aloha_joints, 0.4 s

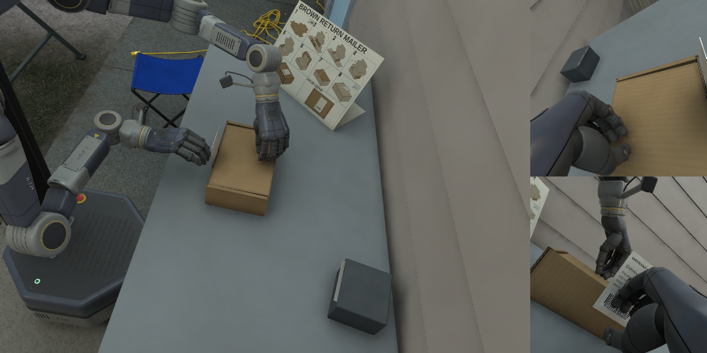R joints 36 25 -113 104 -63 -83 87, 455 -6 875, 76 -4 -65, 65 -3 76, 27, tips 15 26 125, 21 67 125, 4 69 125, -12 68 122, -28 70 109. L joints 20 74 -73 60 90 -61 -31, 609 15 911, -1 -7 -100, -44 89 -6, 9, tips 16 -36 123, 21 -60 125, 4 -60 125, -12 -61 122, -28 -63 109. Torso joints 538. Base. Camera 584 -675 1663, 5 63 -77, 98 11 15
[0.358, 1.297, -1.279, 1.051, 1.565, -1.072, -0.545, 0.09, 0.016, -0.036, 0.123, 0.021, -0.060, 0.125, 0.004, -0.060, 0.125, -0.012, -0.061, 0.122, -0.028, -0.063, 0.109, 0.633, 0.441, -1.971, 1.810, -1.096, -1.453, 1.512, 0.28, 0.015, 0.026, 0.125, 0.021, 0.067, 0.125, 0.004, 0.069, 0.125, -0.012, 0.068, 0.122, -0.028, 0.070, 0.109, 0.538, 0.000, 0.000, 0.000]

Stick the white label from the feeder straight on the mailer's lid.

[0.357, 1.292, -1.282, 1.046, 1.564, -1.072, -0.548, 0.21, 0.014, -0.027, 0.126, 0.021, -0.060, 0.125, 0.004, -0.065, 0.126, -0.012, -0.061, 0.122, -0.028, -0.063, 0.109, 0.631, 0.453, -2.009, 1.795, -1.166, -1.479, 1.552, 0.28, 0.015, 0.027, 0.124, 0.021, 0.067, 0.125, 0.004, 0.068, 0.125, -0.012, 0.068, 0.122, -0.028, 0.069, 0.109, 0.538, 0.000, 0.000, 0.000]
